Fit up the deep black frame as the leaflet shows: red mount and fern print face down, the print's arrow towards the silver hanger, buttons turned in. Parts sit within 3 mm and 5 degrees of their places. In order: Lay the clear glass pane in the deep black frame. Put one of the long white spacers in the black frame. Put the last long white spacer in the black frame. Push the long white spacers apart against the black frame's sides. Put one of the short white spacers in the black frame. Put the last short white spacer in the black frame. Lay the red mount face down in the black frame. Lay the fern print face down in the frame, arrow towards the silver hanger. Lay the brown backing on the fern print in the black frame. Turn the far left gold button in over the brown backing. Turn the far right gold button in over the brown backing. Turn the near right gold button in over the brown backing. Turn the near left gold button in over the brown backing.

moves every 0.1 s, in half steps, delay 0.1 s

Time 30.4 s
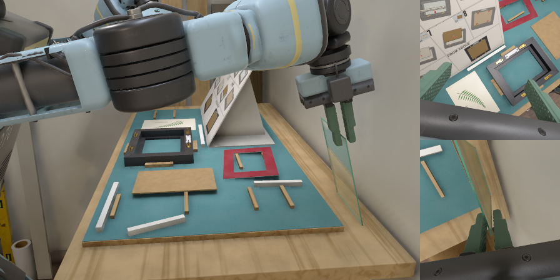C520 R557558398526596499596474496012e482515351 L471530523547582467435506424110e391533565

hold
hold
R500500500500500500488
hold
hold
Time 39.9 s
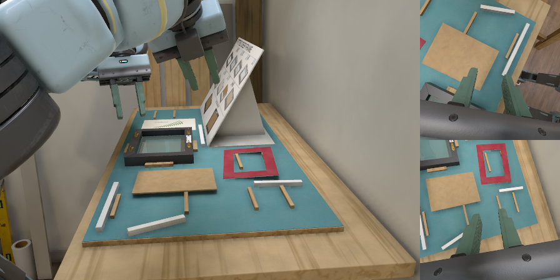C520 R498531399524582552596473499026e460514305 L456556435518586451405502469031e435544533

R503494495501504501500 L482550393501518501500
L482554396500518500500
L481556398500520500500
L484558407501518501500
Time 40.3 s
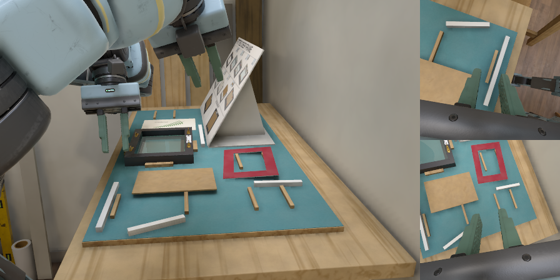C520 R499529398525582552596474495026e459514304 L451567412509586450401501483028e445549514

L486556419501516501500
L489544440500512500500
L494532463500508500500
L498516483
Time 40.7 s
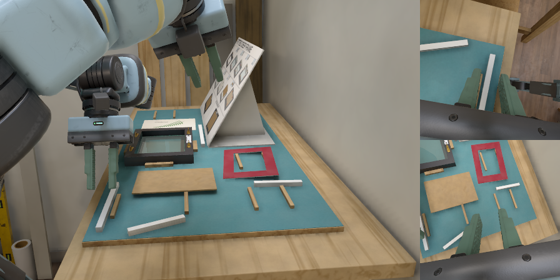C520 R499529397525582552596474495026e459514304 L448578397503587450400500494028e448554499

hold
hold
L501500501
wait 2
L499520496
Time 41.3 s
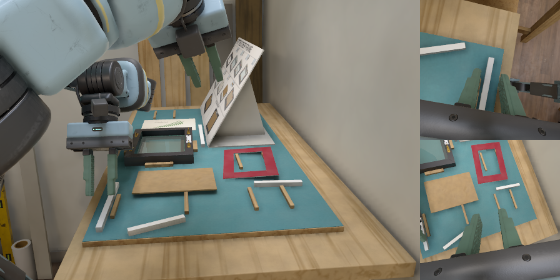C520 R499529398525582552596474495026e459514304 L448579395503587450400500494028e448555497

L499540490
L499546490
L499540490500498500500
L500534492
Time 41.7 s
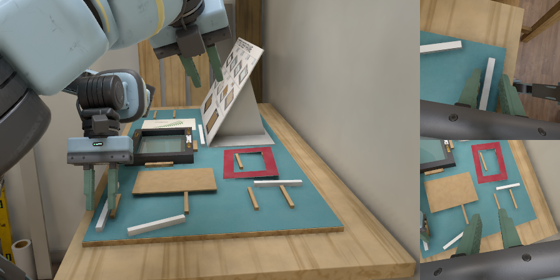C520 R499530398525582552596474495026e459514304 L448587394503587450400500494028e447559496

L500526494
L500514497
hold
hold
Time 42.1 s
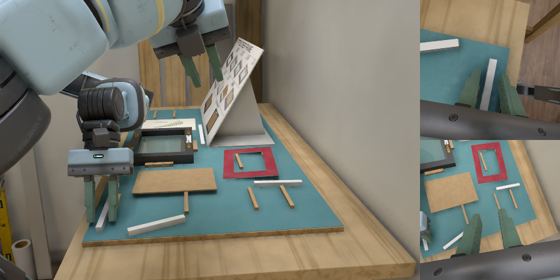C520 R499529398525582552596474495026e459514304 L448591392503587450400500493028e446562495

L500502500500500500472
hold
hold
hold
hold
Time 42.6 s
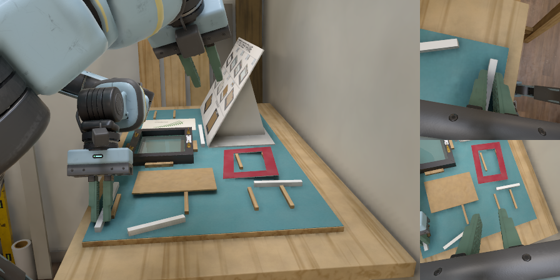C520 R499529398525582552596474495026e459514304 L448591392503587450400500493010e446562495

hold
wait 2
L507486523
L514470546
L521460575503500500500
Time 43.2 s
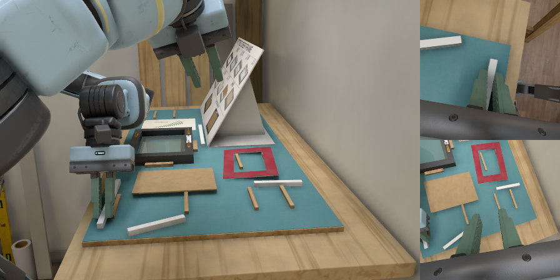C520 R499530397525582552596474495026e459514304 L449589395503586450400500494010e446561497

L527458599
L530466608504500502500
L531472609504500502500
L532478611504500502500
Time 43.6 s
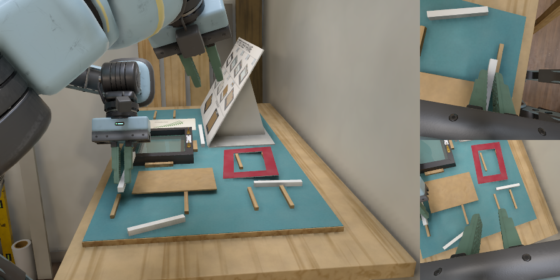C520 R499529398525582552596474495026e459514304 L455582416503588452400500493010e443556513

L534484612504500502500
L536488612
L539490613503500500500
L541494611506500500500
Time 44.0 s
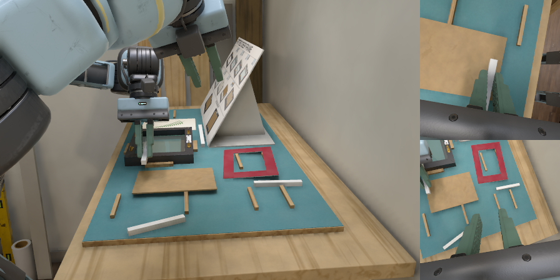C520 R499529398525582552596474495026e459514304 L463578440503589454400500493010e434553532

L542496610
L540502604504500502500e456482547
L537506595503498500500
L529508574503498500500
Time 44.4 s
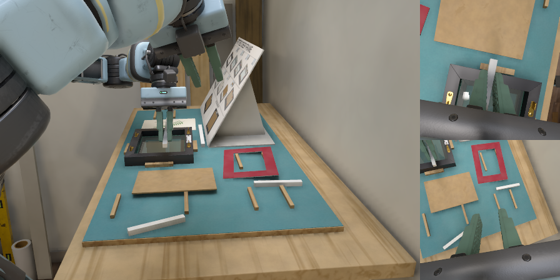C520 R499529398525582552596474495026e459514304 L472578463503590456400500493010e424550544

L519510551503500500500
L509506525
hold
hold
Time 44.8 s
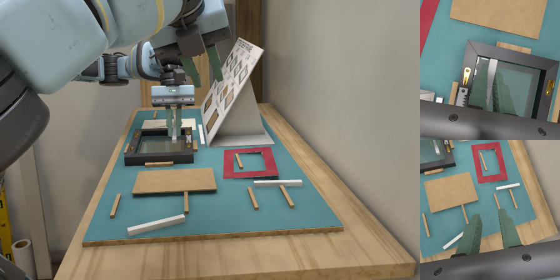C520 R499530398525582552596474495026e459514304 L476579472503590458400500493010e420549548

L500500500
L503502500
L506506500
L507514499
L504526499
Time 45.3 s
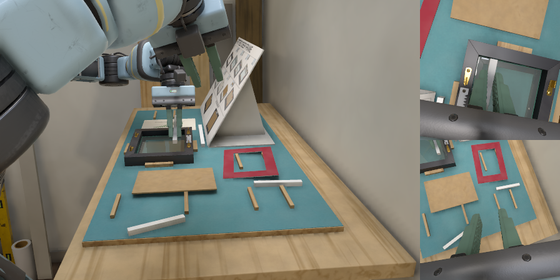C520 R499529398525582552596474495026e459514304 L476580472503591458400500492010e420549548

L501536499
L502532496
L500520492
L500512492497500500500
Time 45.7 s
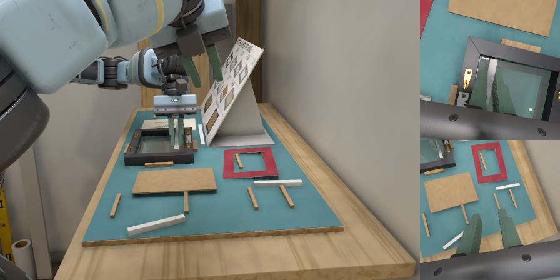C520 R499529398525582552596474495026e459514304 L477586472503591458400500492010e419552547

L500508494492500500500
L500510497487500498500
L500510500489500499510
L500506500494500500508
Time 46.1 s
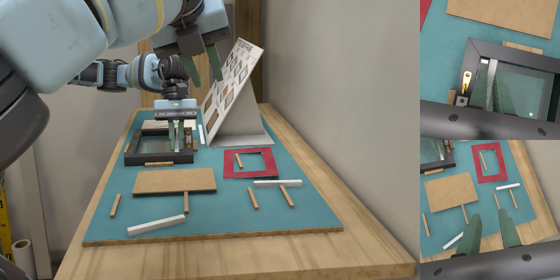C520 R499529398525582552596474495026e459514304 L477588471504588453400500492010e418554547

L500500500497500500500
L500500500
L500498500
L500480500
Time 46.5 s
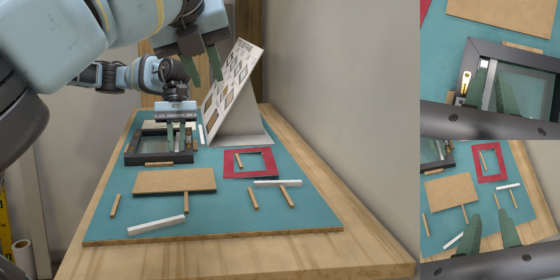C520 R499529398525582552596474495026e459514304 L477589471504587450400500493018e417555548

L500462500
L500458500
L501464499
L500480500
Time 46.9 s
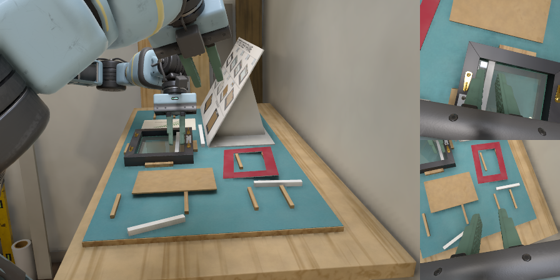C520 R499529398525582552596474495026e459514304 L477583471504587450400500492018e418552548

hold
hold
hold
L503492516500486500500
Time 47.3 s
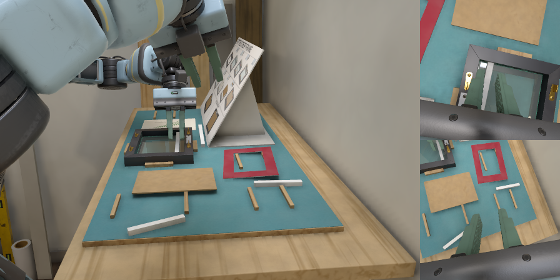C520 R499529398525582552596474495026e459514304 L477580471504587450400500493018e418551548

L508484536503470500497
L512482559503454500500
L514486576503444500496
L515492586504440502500
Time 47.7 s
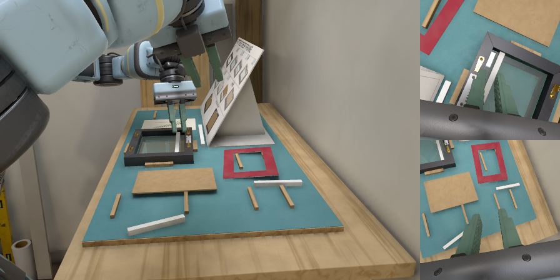C520 R499529398525582552596474495026e459514304 L479577480516587454405500467011e414549552

L515494591504438502500
L513498593504438502500
L515502594504438502489e455480524
L513506596503438503500
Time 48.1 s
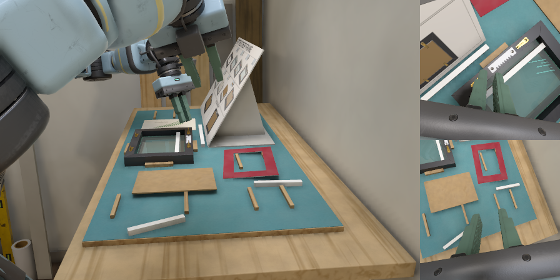C520 R499529398525582552596474495026e459514304 L482576499533589467430500429004e403546559

L513506596503438503500
L510510595503438503500
L511512593503438503500
L510516585503440503500
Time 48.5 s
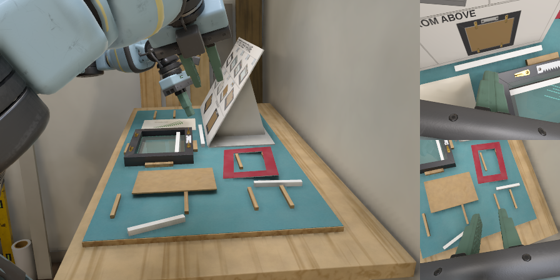C520 R499529398525582552596474495026e459514304 L485578520542590486469499405000e395543562

L507516574501446501500
L504516553501460501500
L502512536501472501500
L501508516501486501500
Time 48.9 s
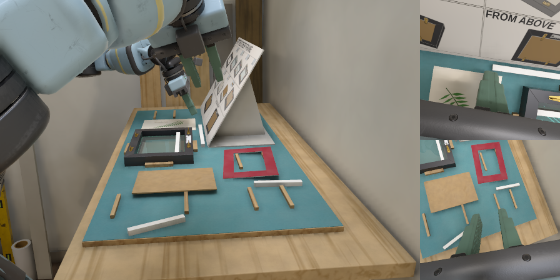C520 R499529398525582552596474495026e459514304 L487581534542591501504500400000e393544563

hold
L500500500
hold
L503502500
L510518502
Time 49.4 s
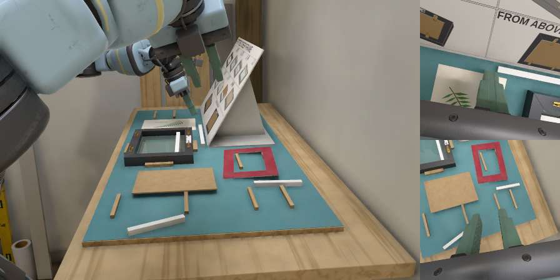C520 R499529398525582552596474495026e459514304 L487582535542591503508500400000e393544563

L517536504
L515538502
L511530501
L506520492
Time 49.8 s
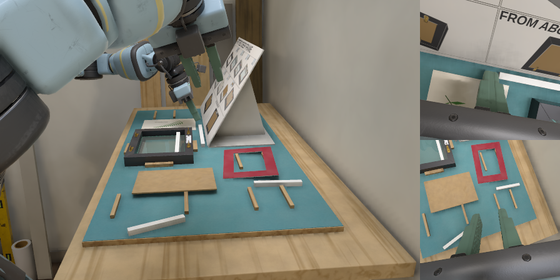C520 R499530398525582552596474495026e459514304 L489588536542591503508500400000e395546562

L505510485
L503504476
L502500469
L504500459e519500494
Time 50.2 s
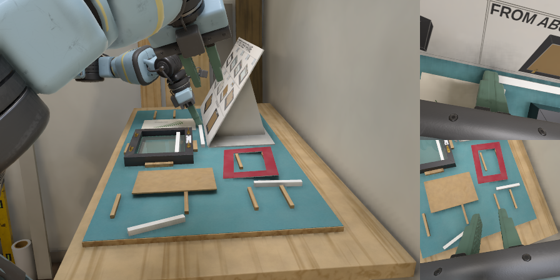C520 R499529398525582552596474495026e459514304 L491590533542591503507500400000e396548561

L506500449
L506500444
L505500442
L506500444
